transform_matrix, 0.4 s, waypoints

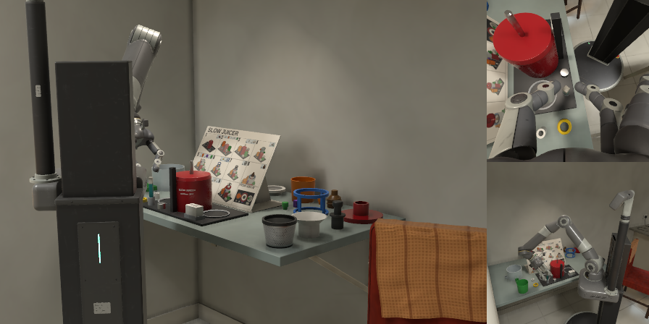R 457 -89 890, -57 -31 -76, -45 89 -2, 25, tips 0 -25 176, 30 125 157, 0 23 178, -30 125 157. Base. Camera -1870 -289 1317, 98 -6 -17, -6 -100 -1
matrix: -0.687 -0.449 -0.572 0.457 -0.329 0.893 -0.306 -0.089 0.648 -0.022 -0.761 0.890; gripper: 0.025; thumb: 0.000 -0.025 0.176; index: 0.030 0.125 0.157; middle: 0.000 0.023 0.178; ring: -0.030 0.125 0.157
base: 0.000 0.000 0.000

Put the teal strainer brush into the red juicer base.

matrix: -0.946 -0.074 -0.316 0.456 -0.066 0.997 -0.036 -0.093 0.317 -0.013 -0.948 0.893; thumb: 0.000 -0.026 0.176; index: 0.030 0.124 0.157
